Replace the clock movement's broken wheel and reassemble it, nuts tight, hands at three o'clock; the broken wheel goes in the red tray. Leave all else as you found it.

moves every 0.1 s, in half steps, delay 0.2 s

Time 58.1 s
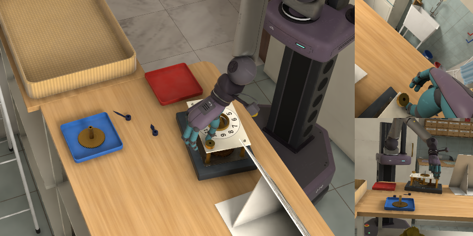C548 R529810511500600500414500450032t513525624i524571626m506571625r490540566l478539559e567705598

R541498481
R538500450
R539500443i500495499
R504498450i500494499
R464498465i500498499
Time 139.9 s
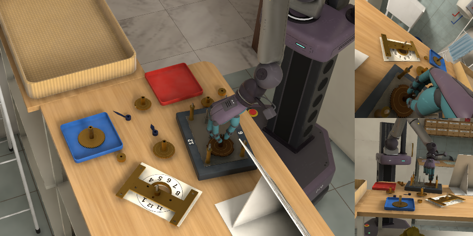C548 R544818523500600500404500473006t516534624i524554625m506554625r490541562l479540556e577702593

R500446503t499513496i498494498m500494497l500500498
R500438503t499514496m500493497r500501497l500500498
R500436503t499514495i498493497l500501498e503478534
R497436506r500501498
R486446528m500492496r500501498l500501499
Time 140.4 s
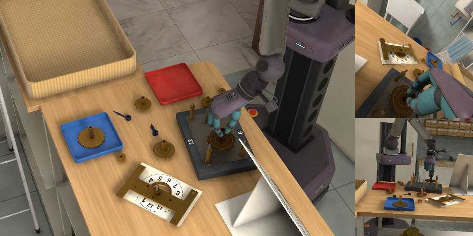C548 R544809523500600500404500473004t516535624i523554625m506554625r490541558l479540553e578697599

R472458557
R457472590
R449484610m499492496r499501499l500501499
R443492621
R442498622
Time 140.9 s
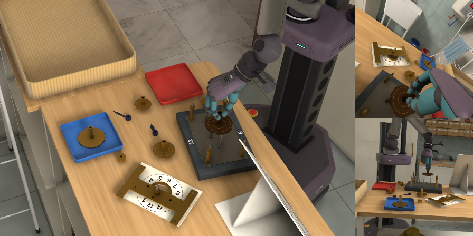C548 R538800535500600500404500473004t516535624i523554625m507554625r490542556l478541551e581691611

R442500622
R442506622e508482555
R443522618e499490541
R445540614e488500524
R446556610e479508507
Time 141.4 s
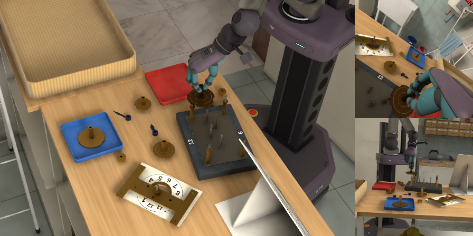C548 R525801562500600500404500473004t516535624i523554625m506554625r490543556l478542551e584686624

R449562607t498514496i499494498e466514500
R453566605e451518508
R456564602
R461556588
R470542568
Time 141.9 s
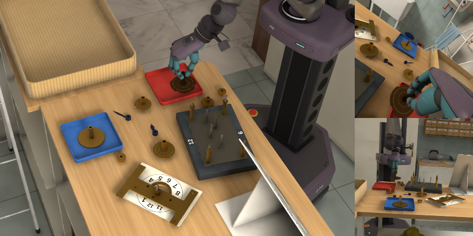C548 R515813583500600500404500473004t515535624i524554625m506554625r490543556l478542551e575689626

R484524540
R493510518
hold
hold
hold
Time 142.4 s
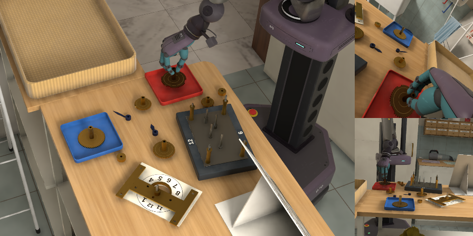C548 R509821594500600500404500473004t515535624i524554625m506554625r490543556l478542551e567692633

R501510501
R501522501
R501530501
R500528503
R501520501
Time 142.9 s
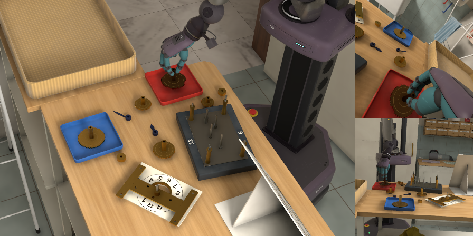C548 R509823594500600500404500473004t515535624i524554625m506554625r490543556l478542551e563694634

hold
Ri499495498m499491495
hold
hold
hold
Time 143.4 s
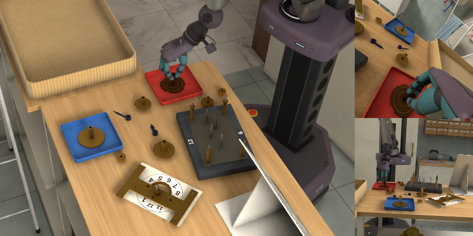C548 R509827594500600500404500473005t515534625i524554625m506554625r490543556l478542551e560696635

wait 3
R501500501t499507498i499498499m500496498
Rt501500500i500499500m500499500
Rt500498500i500502500m500502500
Rt500496500i500504500m500504500
Rt500491500i501511500m500512500r500499502l500499501
Rt500493500i500511500m500512500r501497503l501497503
Rt500497500m500507500r500498506l500499504
Rt500501500i499503500r500499504l501499503
R501490501r500500503l501499506
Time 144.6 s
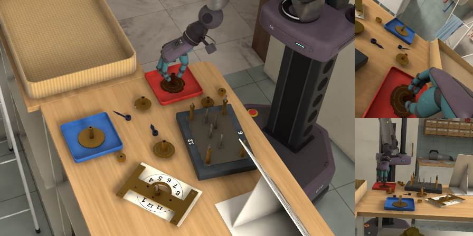C548 R509827594500600500404500473026t515526625i524566625m506567625r490540559l478540553e560696635

R503476500r500500502
R496462496r500500502
R483454483r500500502e548474463
R461460462r500500502
R440476438r500500502
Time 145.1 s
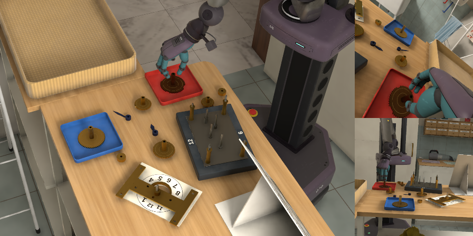C548 R508822593500600500404500473025t515527625i524567625m506567625r490540564l479539559e566693632

R428490427
R426498427e489530414
R430498432e471534455
R430498432e449538492
R423498427
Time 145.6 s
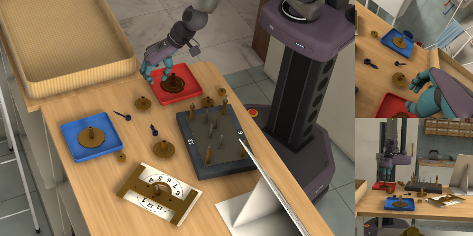C548 R494819578500600500404500473025t515527625i524567625m506567625r490540566l479539559e566697615

R417500419
R413502415
R413502415
R413500415
R413500415e438590478
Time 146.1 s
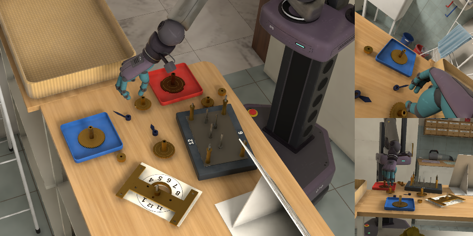C548 R475820560500600501404501473025t515527625i524567625m506567625r490540566l479539559e550710616

R413500415e443598472
R413500415e450608462
R414500416e460618450
R426500427e471614447
R440500441
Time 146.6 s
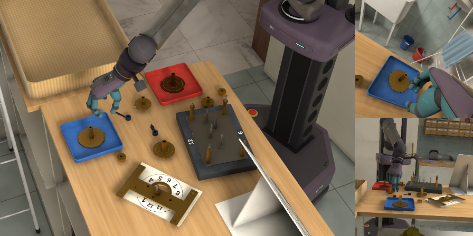C548 R456820541501600501404501473025t515527625i524567625m506567625r490540566l479539559e538732609

R463500464
hold
R496498496
hold
hold
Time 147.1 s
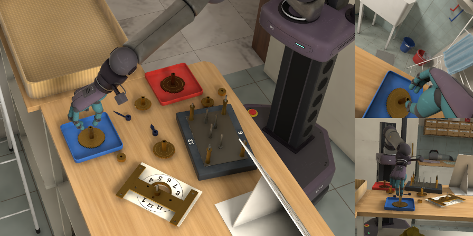C548 R448820533500600500404500473025t515527625i524567625m506567625r490540566l479539559e536746602

R506512503
R510524504
R511532506
R507530504
R503522503
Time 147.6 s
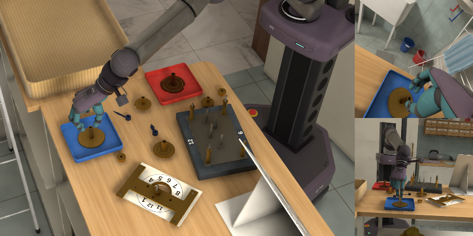C548 R448824533500600500404500473025t515527625i524567625m506567625r490540566l479539559e536746602

hold
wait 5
R501496501
hold
hold
hold
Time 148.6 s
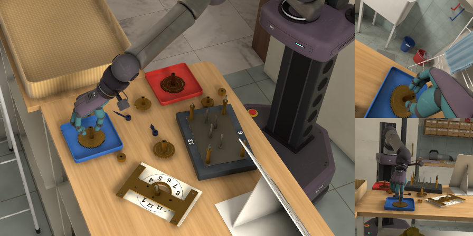C548 R449827533500600500404500473025t515527625i524567625m506567625r490540566l479539559e536747602

Rt500506499i500496500m501495500
hold
Rt500505500i500496500m500495500
Rt500501500i500496500m500495500
Rt500498500i500496500m500495500
Ri500496500m500495500
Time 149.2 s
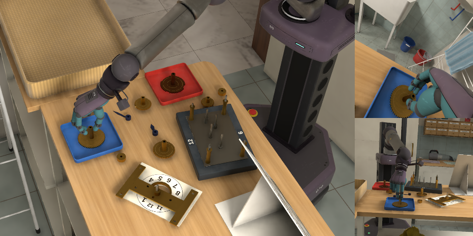C548 R449826533500600500404500473014t515532625i524562625m506560625r490540566l479539559e536747602

Ri500496500m500495500
Ri500496500m500495500
Ri500496500m500499500
Ri500495500
Ri500495500
